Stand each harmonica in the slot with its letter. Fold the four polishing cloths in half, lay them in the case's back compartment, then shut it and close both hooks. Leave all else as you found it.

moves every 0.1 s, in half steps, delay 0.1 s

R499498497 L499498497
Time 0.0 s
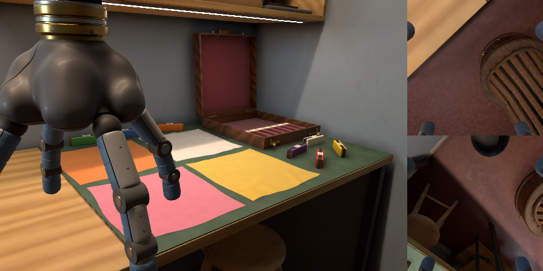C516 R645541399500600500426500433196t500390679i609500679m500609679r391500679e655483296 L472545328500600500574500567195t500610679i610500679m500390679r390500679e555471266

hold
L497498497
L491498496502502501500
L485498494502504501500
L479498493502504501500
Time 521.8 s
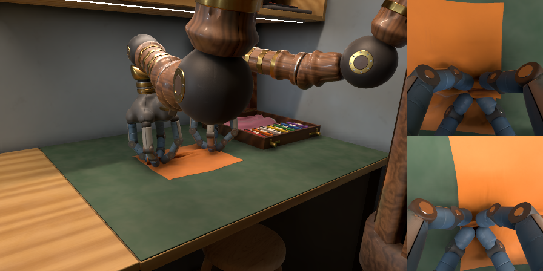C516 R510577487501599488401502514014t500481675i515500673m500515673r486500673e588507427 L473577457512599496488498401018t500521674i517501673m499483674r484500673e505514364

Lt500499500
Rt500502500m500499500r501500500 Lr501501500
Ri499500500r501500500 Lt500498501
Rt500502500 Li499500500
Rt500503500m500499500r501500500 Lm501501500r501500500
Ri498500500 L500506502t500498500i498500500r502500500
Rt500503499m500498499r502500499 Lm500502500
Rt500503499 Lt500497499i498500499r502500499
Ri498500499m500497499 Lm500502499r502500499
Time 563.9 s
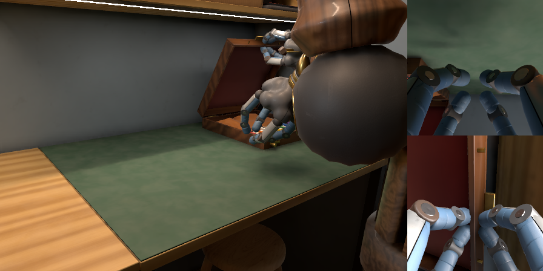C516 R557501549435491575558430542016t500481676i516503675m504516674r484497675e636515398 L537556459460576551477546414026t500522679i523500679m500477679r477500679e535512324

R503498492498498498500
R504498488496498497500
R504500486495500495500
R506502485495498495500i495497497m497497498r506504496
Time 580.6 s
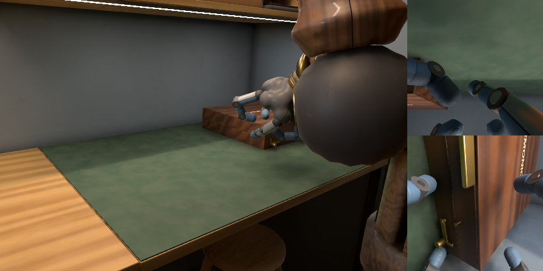C516 R595563530446557562532446578139t500421679i579500679m500579679r421500679e645512383 L537557459460576551477546414015t500500679i534500632m500466632r466500632e535512324

R495500495
R495500495
R497500495
R497498493
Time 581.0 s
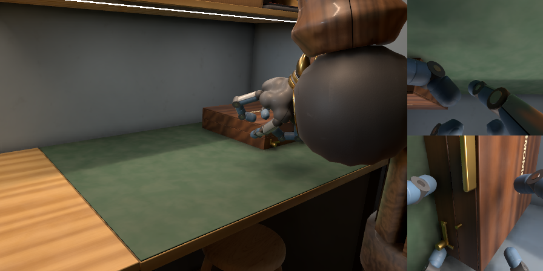C516 R594563529446557562532446578139t500421679i579500679m500579679r421500679e645512383 L537557459460576551477546414015t500500679i534500632m500466632r466500632e535512324

hold
R497496495
R497494495
R499490496
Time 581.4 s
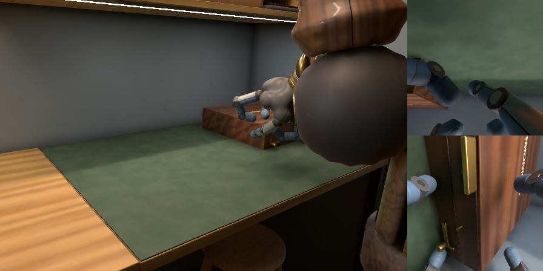C516 R594563529446557562532446578139t500421679i579500679m500579679r420501679e645512383 L537557459460576551477546414015t500500679i534500632m500466632r466500632e535512324

R499488496
R499488496r502499500
R497490495
R496490497r503498499
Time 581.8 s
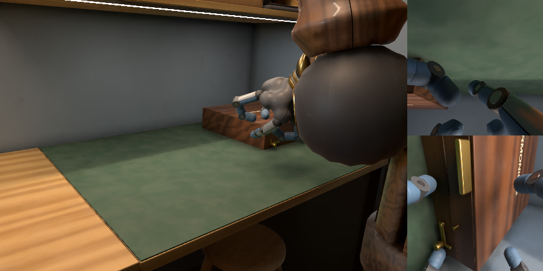C516 R594561529446557562531445578139t500421679i579500679m500579679r419501679e645512382 L537557459460576551477546414015t500500679i534500632m500466632r466500632e535512324

R496490497
R497490495r503498500
R497490495
R497490495r502499500
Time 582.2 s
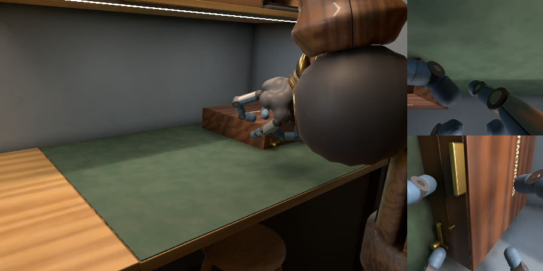C516 R593560528446557562531446578139t500421679i579500679m500579679r421500678e645512382 L537557459460576551477546414015t500500679i534500632m500466632r466500632e535512324

R495490495r502499500
R495490493
R497490493r499500500
R497492495r499501500
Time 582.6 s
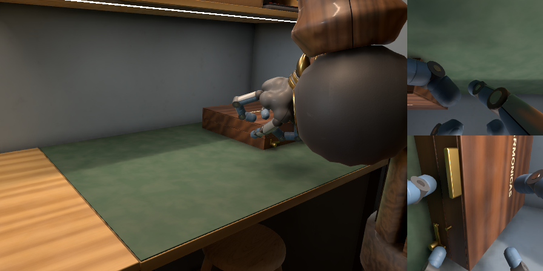C516 R592558528446557562531446578139t500421679i579500679m500579679r422499678e646512381 L537557459460576551477546414015t500500679i534500632m500466632r466500632e535512324

R496494497r498501500
R496494497
hold
hold
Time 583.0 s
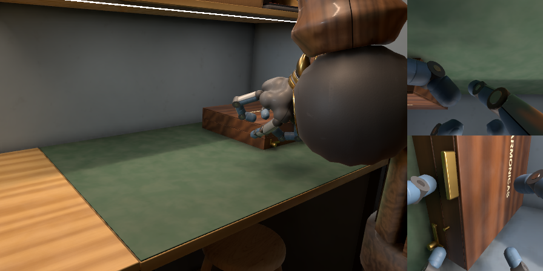C516 R592557527446557562531446578139t500421679i579500679m500579679r421500678e646512381 L537557459460576551477546414015t500500679i534500632m500466632r466500632e535512324

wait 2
R500500498
R502500498
R506500501
R508502503
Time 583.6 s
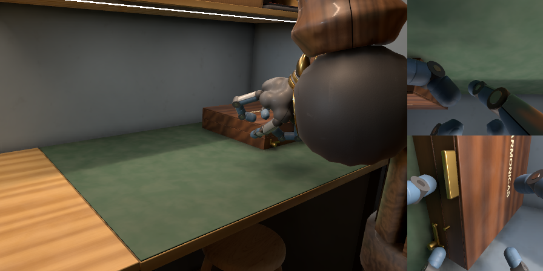C516 R592557527446557562532446578139t500421679i579500679m500579679r421500678e646512381 L537557459460576551477546414015t500500679i534500632m500466632r466500632e535512324

R508504503
R508504501
R508504501
R506504501
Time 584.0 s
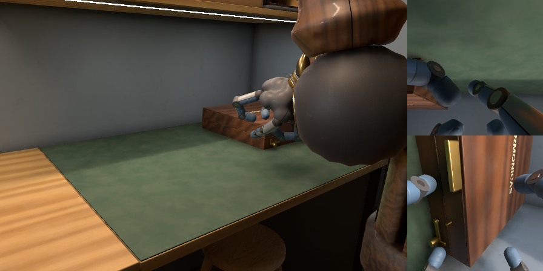C516 R594558529446557562532446578139t500421679i579500679m500579679r421500678e645512382 L537557459460576551477546414015t500500679i534500632m500466632r466500632e535512324

R504506501
R504508501
R502508500
R500508500
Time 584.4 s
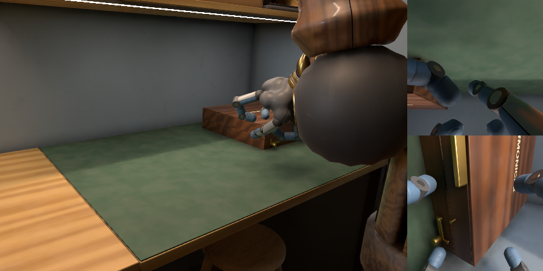C516 R595560529446557562532446578139t500421679i579500679m500579679r420500678e645512383 L537557459460576551477546414015t500500679i534500632m500466632r466500632e535512324

R500508500
R500508498
R498506498
R496506497
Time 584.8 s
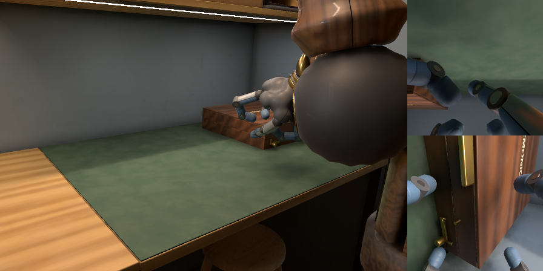C516 R595563530446557562531446578139t500421679i579500679m500579679r420500678e645512383 L537557459460576551477546414015t500500679i534500632m500466632r466500632e535512324

R497504495
R495500495
R495500495
R495498495
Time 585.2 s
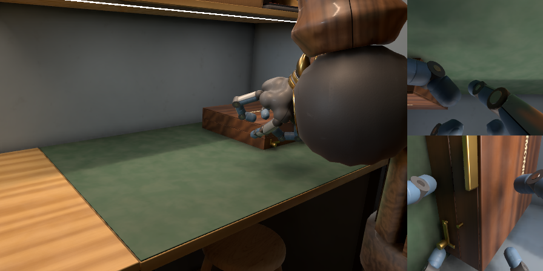C516 R594564529446557562532446578139t500421679i579500679m500579679r420500678e645512383 L537557459460576551477546414015t500500679i534500632m500466632r466500632e535512324

R497498493
R497498493
R495498495
R495498495
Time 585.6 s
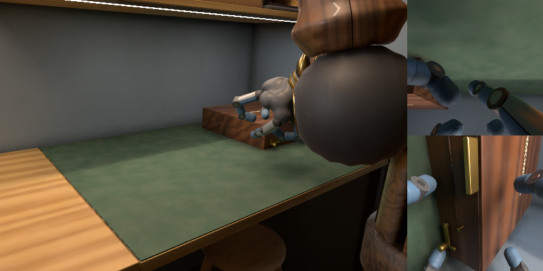C516 R594564529446557562532446578139t500421679i579500679m500579679r420500678e645512382 L537557459460576551477546414015t500500679i534500632m500466632r466500632e535512324

hold
Rr502499501
hold
Rr503498501
hold
Rr503498500
hold
R497498495r504498500
hold
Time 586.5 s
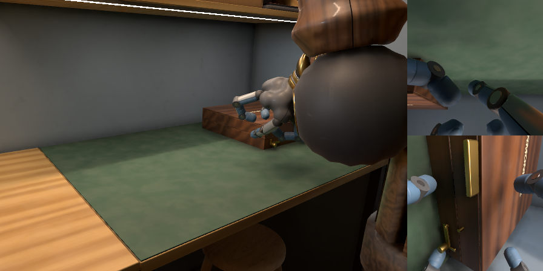C516 R593564528446557562531445578139t500421679i579500679m500579679r419501679e645512382 L537557459460576551477546414015t500500679i534500632m500466632r466500632e535512324

R496496497
R494496497
R493494495r505497500e506498501
R493494495e508498501
R493492495r507497500
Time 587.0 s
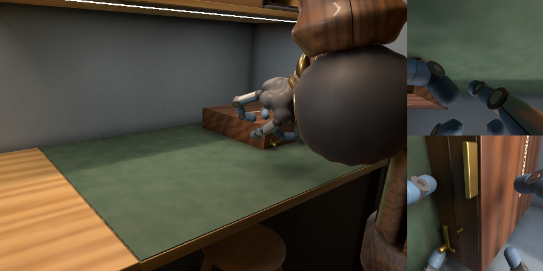C516 R593563528446557562531445578139t500421679i579500679m500579679r417501679e646512382 L537557459460576551477546414015t500500679i534500632m500466632r466500632e535512324

R495490495r509497500
R495490495r511497500
R493490495r512497500
R493490495r513497500
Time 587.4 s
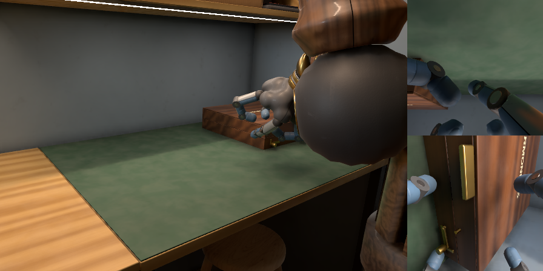C516 R593562528446557562531445578139t500421679i579500679m500579679r415501679e646512382 L537557459460576551477546414015t500500679i534500632m500466632r466500632e535512324

R495490495r514496500
R493488495r516495500
R493488495r516495500
R493490495r517494500
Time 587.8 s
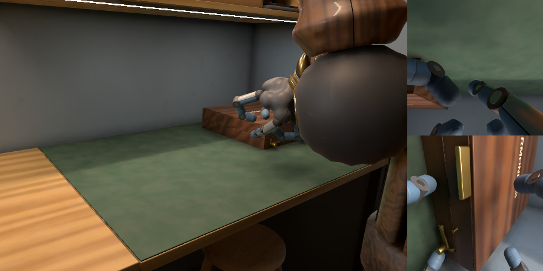C516 R592561528446557562531445578139t500421679i579500679m500579679r416502678e647511382 L537557459460576551477546414015t500500679i534500632m500466632r466500632e535512324

R493490495r517494500
R491492495r517494500
R491492495r516493500
R489492494r516493500
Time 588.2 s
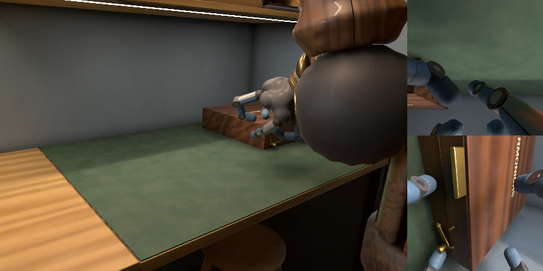C516 R592559528447557562531445577139t500421679i579500679m500579679r419502678e647511381 L537557459460576551477546414015t500500679i534500632m500466632r466500632e535512324

R489492494
R489492494r514492500
R487492494
R487494494
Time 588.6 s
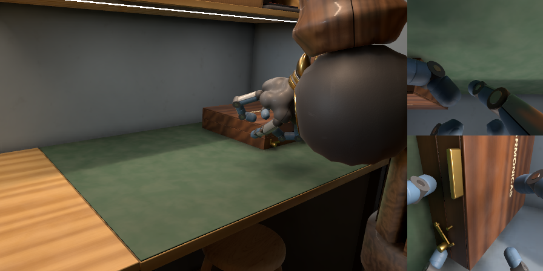C516 R592558527447558562531445577139t500421679i579500679m500579679r422502678e647511381 L537557459460576551477546414015t500500679i534500632m500466632r466500632e535512324

R489496494r512491500
R489496494r511491501
Rr508491501
Rr506492501
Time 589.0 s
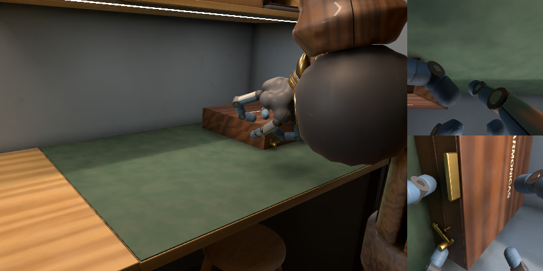C516 R591557527447558562531445577139t500421679i579500679m500579679r426500679e647511381 L537557459460576551477546414015t500500679i534500632m500466632r466500632e535512324

Rr503496500
Rr502497500
Rr501498500
Rr500499500
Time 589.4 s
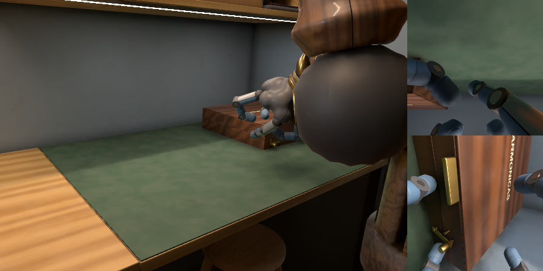C516 R590557527446557562531445578139t500421679i579500679m500579679r426494680e647511381 L537557459460576551477546414015t500500679i534500632m500466632r466500632e535512324

Rr499500499
R498496498r499501499
Rr498501499
R499494496r498502500
R499492496r498503500
R499492496r498504500
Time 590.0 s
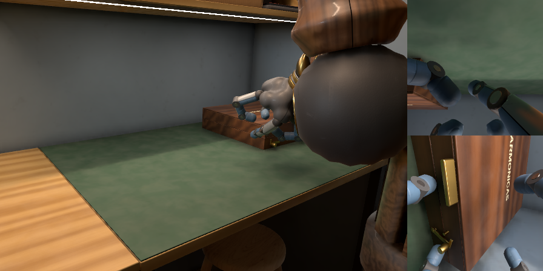C516 R590557526446557562531446578139t500421679i579500679m500579679r422496679e647511381 L537557459460576551477546414015t500500679i534500632m500466632r466500632e535512324

R499492496r499504500
R497492493r500504500
R497492493r500503500
R497492493
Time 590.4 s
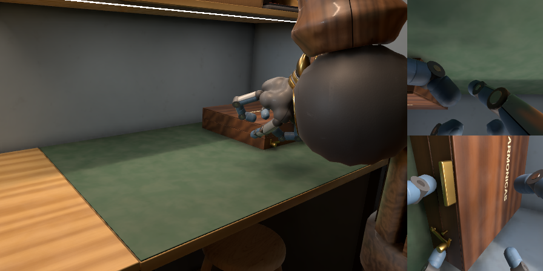C516 R590555526446557562531446578139t500421679i579500679m500579679r420501679e647511380 L537557459460576551477546414015t500500679i534500632m500466632r466500632e535512324

R495494493
R495496493r502499500
R495494493
R493494493r505498500
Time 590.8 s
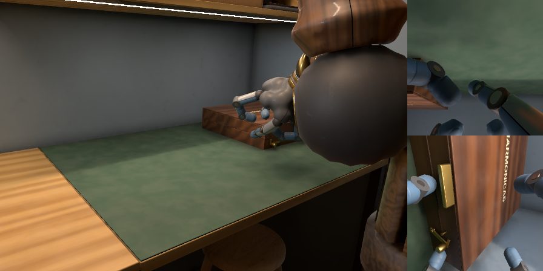C516 R589555525446557562531446578139t500421679i579500679m500579679r417503679e647511379 L537557459460576551477546414015t500500679i534500632m500466632r466500632e535512324

R493496493r505497500
R493496493r506497500
R493496493r506496500
R493496491r507496500
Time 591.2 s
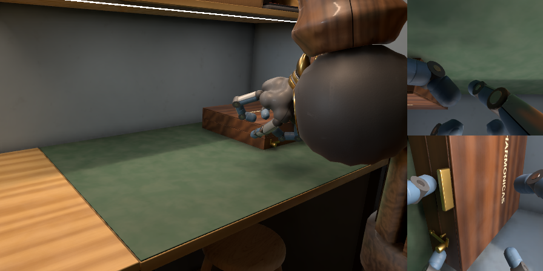C516 R588554524446557562531445578139t500421679i579500679m500579679r418502679e647511379 L537557459460576551477546414015t500500679i534500632m500466632r466500632e535512324

R493496493r507495500
R493498493
hold
R497498495r505496500
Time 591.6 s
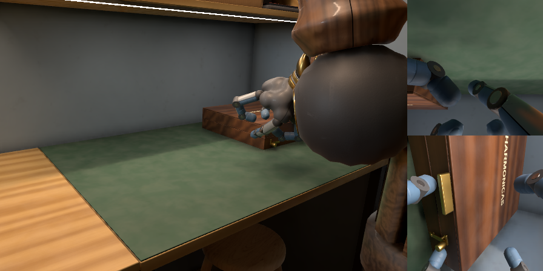C516 R587554524446557562531445578139t500421679i579500679m500579679r421501678e648511378 L537557459460576551477546414015t500500679i534500632m500466632r466500632e535512324

Rr505495500
hold
hold
Rr505495501
hold
L499498496
Rr505495500
hold
hold
Rr505494500
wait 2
R501498496 L497498495
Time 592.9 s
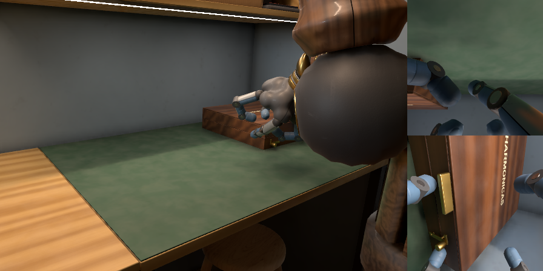C516 R587554524446557562531445577139t500421679i579500679m500579679r421500679e648511378 L537556459460576551477546414015t500500679i534500632m500466632r466500632e535512324

R505498497 L495496493
R507500495 L492494489
R509500491 L490492484
R512498488r502496499 L487492482
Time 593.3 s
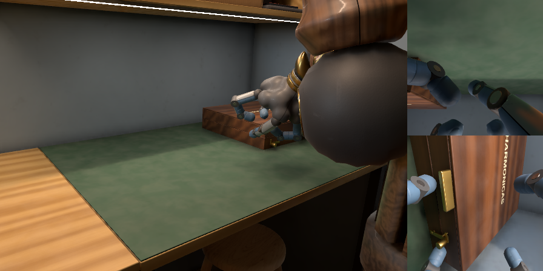C516 R589554524446557562531445578139t500421679i579500679m500579679r423498679e648510378 L536556458461576551477546414015t500500679i534500632m500466632r466500632e536512322

R511496483 L483490477
R505496479r500501500 L482488475
R498500475r497504500 L478486472
R486502472502502498500r496504500 L475486468
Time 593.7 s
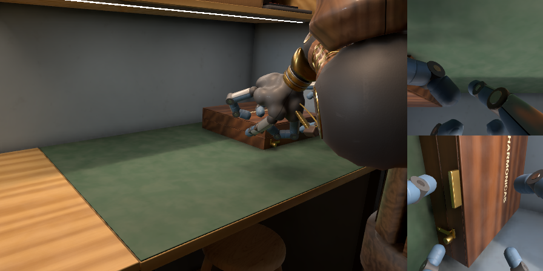C516 R590553520446557562531446578139t500421679i579500679m500579679r424496679e650509375 L532553453461576551477546414015t500500679i534500632m500466632r466500632e537510317

R473504467503502496500r497503500 L473484465e491492466
R465506464503502496500 L471482463e481494467
R459506463503500496500 L470482461e489488464
R457508463503500496500 L468482461
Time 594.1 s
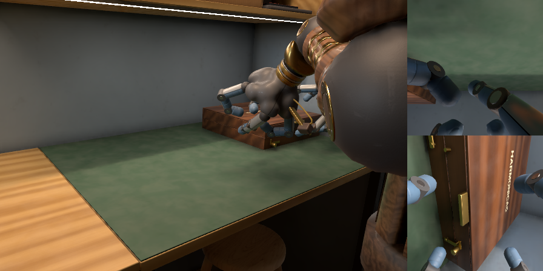C516 R584555513448557564531444576139t500421679i579500679m500579679r421500679e651508370 L526550445461576551477546414015t500500679i534500632m500466632r466500632e536508309

R457510465503502496500 L470482461
R455512465503502496500 L470482461
R455512465503502496500 L469482463
R455512467503500496500 L469482463
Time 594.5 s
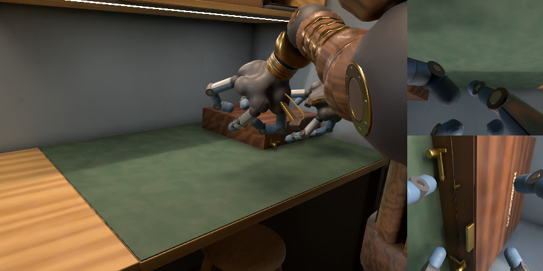C516 R575558505451557565530441575139t500421679i579500679m500579679r421500679e649506364 L520546437461576551477546414015t500500679i534500632m500466632r466500632e537504299

R458510471503500496500 L473484464
R463510478 L476486470
R470512487502500498500 L480488475
R478510499 L485490479
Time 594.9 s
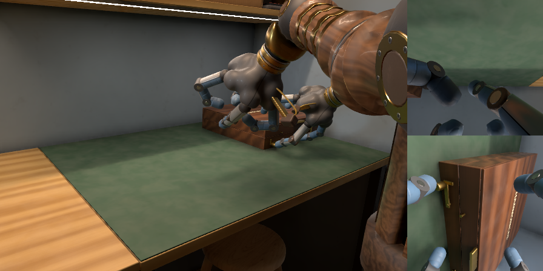C516 R566560500452557567529439574139t500421679i579500679m500579679r421500679e645506361 L514542430461576551477546414015t500500679i534500632m500466632r466500632e537500291

R483508505500500500500 L486492484
R486508510 L490494486
R488508510 L492494489
R491506509 L491494491
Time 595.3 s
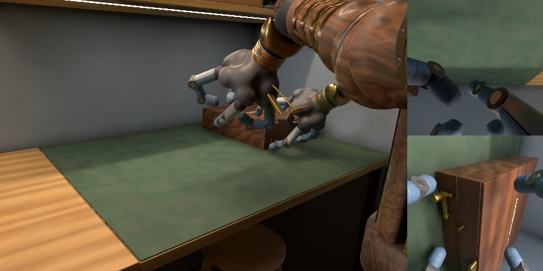C516 R562562501453557567529438573139t500421679i579500679m500579679r421500679e642507362 L511541426461576551477546414015t500500679i534500632m500466632r466500632e537497287

R493502507 L493496493
R495500503 L497498495
hold
R500502500 L500500498
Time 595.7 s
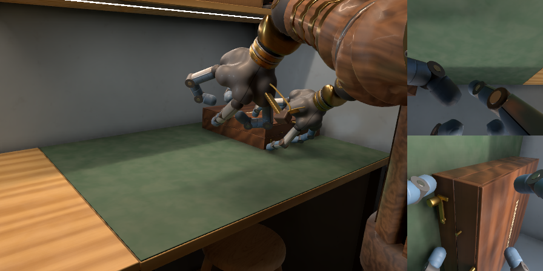C516 R561563503453557567529438573139t500421679i579500679m500579679r421500679e641508364 L510540425461576551477546414015t500500679i534500632m500466632r466500632e537496286

hold
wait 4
R502500500 L500500500
hold
R500500500 L502500500
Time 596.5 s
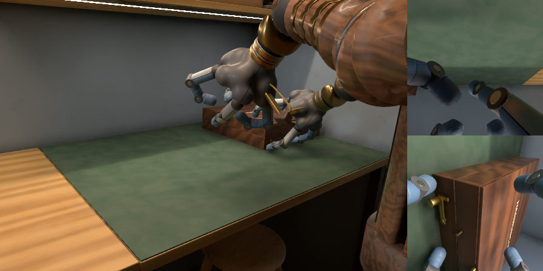C516 R561563503453557567529439573139t500421679i579500679m500579679r421500679e641508364 L510540425460576551477546414015t500500679i534500632m500466632r466500632e537496286

hold
L500500500
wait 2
R502500500
R504500503
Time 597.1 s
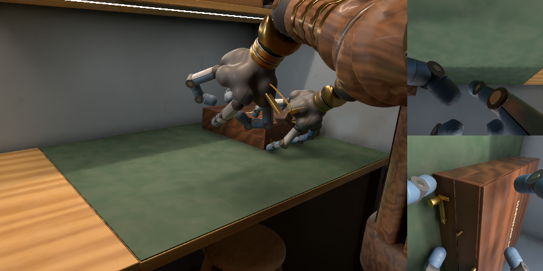C516 R561563503453557567529439573139t500421679i579500679m500579679r421500679e641508364 L510540425460576551477546414015t500500679i534500632m500466632r466500632e537496286

R505502505
R505502505
R504500503
R504498503
